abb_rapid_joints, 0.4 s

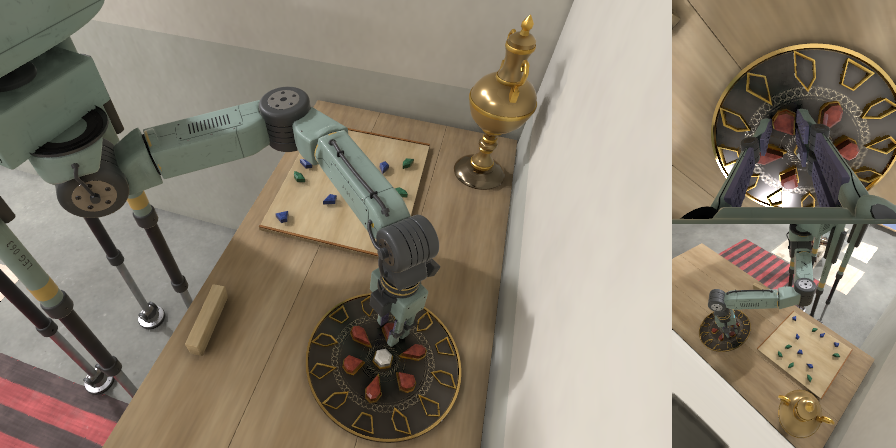R joints -52 94 89 89 -94 -91 81, 783 69 33, 0 0 -100, 88 -48 0, 31. Torso joints 602. Base. Camera 862 -341 794, -28 59 -76, 90 43 0
MoveAbsJ [-51.8,94.2,88.7,89.3,-94.0,-91.4,80.8], vmax, fine, tool0;
g_MoveTo 31.4;
Set_torso [601.9];
Set_base [0.0,0.0,0.0];

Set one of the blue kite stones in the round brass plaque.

MoveAbsJ [-53.3,95.9,86.3,90.2,-95.7,-93.8,82.4], vmax, fine, tool0;
Set_torso [603.2];
